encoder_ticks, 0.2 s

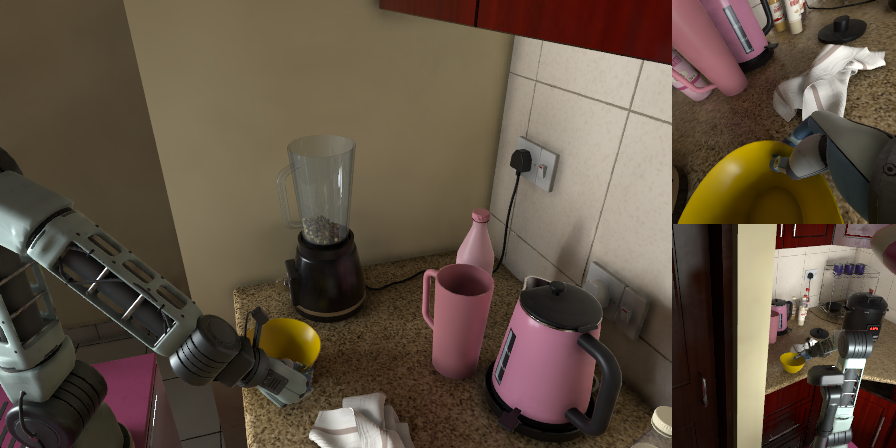R joints 20 -3 -9 133 69 27 -9, 728 -201 45, 45 67 -59, 57 -73 -38, 0, tips 13 31 105, 18 42 106, 3 42 105, -10 41 102, -24 39 92. Camera 653 -804 682, 20 85 -48, 97 -25 -3
2281,2019,1943,3565,2830,2357,1945,0,13,31,105,18,42,106,3,42,105,-10,41,102,-24,39,92

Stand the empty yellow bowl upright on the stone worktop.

2280,2018,1943,3565,2827,2357,1950,2,12,29,105,18,45,106,3,45,105,-10,45,102,-24,43,92
